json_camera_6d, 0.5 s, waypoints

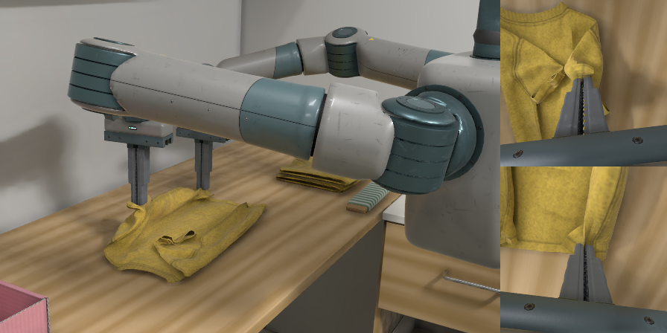R -116 43 1647, -4 96 29, -92 -15 36, 2. L -226 64 1361, -4 96 29, -95 -13 29, 3. Base. Camera 1372, 4 -96 -29
{"right": {"position": [-0.116, 0.043, 1.647], "rotation": [-0.390, 0.254, -0.885, -0.920, -0.147, 0.363], "gripper": 0.002}, "left": {"position": [-0.226, 0.064, 1.361], "rotation": [-0.314, 0.266, -0.911, -0.949, -0.126, 0.291], "gripper": 0.003}, "base": [0.000, 0.000, 0.000]}

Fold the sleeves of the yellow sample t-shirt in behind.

{"right": {"position": [-0.091, 0.046, 1.637], "rotation": [-0.394, 0.255, -0.883, -0.919, -0.146, 0.367], "gripper": 0.005}, "left": {"position": [-0.193, 0.079, 1.352], "rotation": [-0.143, 0.283, -0.948, -0.989, -0.070, 0.128], "gripper": 0.000}, "base": [0.000, 0.000, -0.001]}
